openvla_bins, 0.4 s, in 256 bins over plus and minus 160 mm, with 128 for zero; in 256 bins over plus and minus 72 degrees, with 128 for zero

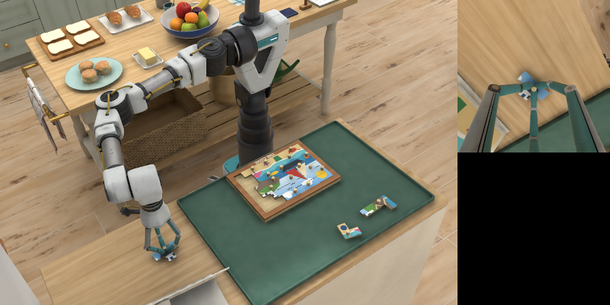R -191 285 1425, 7 72 69, 56 -60 57, 6, tips 0 -9 198, 8 5 199, -9 5 199. Base. Camera 1193, -7 -72 -69

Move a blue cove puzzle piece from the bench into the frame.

138 95 105 127 118 118 0 128 128 128 128 128 128 128 128 128 128 128 128
